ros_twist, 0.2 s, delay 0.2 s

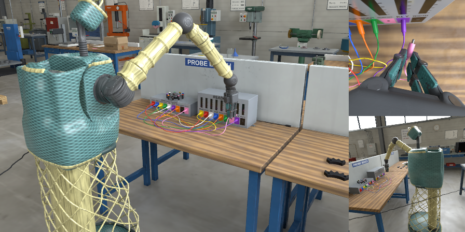R 802 -452 116, 8 -2 -100, -28 -96 0, 13. Base. Camera -948 -1403 774, 73 60 -32, 63 -78 -2

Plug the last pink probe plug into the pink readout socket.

twist: {linear: {x: 0.047, y: 0.082, z: -0.096}, angular: {x: -0.01, y: 0.01, z: 0.61}}
gripper: {position: 0.007}
cmd_vel: {linear: {x: 0.000, y: 0.000}, angular: {z: 0.00}}
